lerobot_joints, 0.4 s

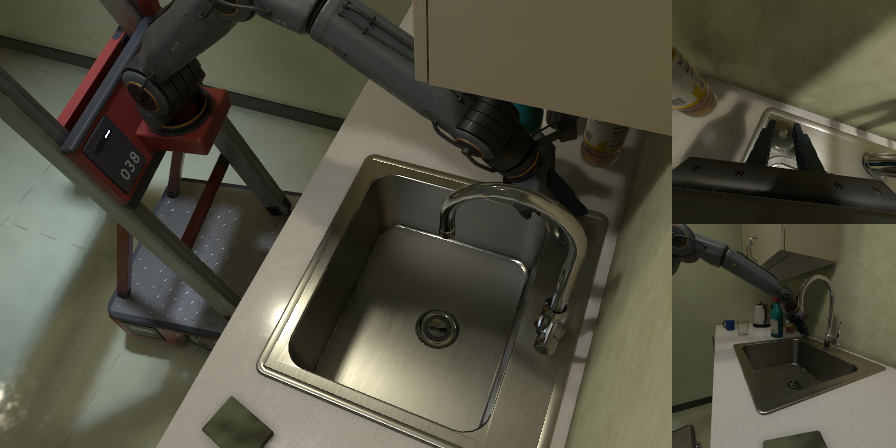R joints 15 39 78 23 29 -34, 924 -177 855, 60 3 -80, 4 -100 0, 32. Torso joints 450. Camera 791 -806 1743, -25 51 -82, 96 25 -13
{"j1.pos": 15.4, "j2.pos": 39.2, "j3.pos": 78.1, "j4.pos": 22.7, "j5.pos": 28.8, "j6.pos": -34.2, "grip.pos": 25, "t1.pos": 449.7}

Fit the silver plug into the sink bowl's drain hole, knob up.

{"j1.pos": 15.2, "j2.pos": 40.5, "j3.pos": 77.7, "j4.pos": 23.1, "j5.pos": 27.8, "j6.pos": -34.6, "grip.pos": 25, "t1.pos": 449.7}
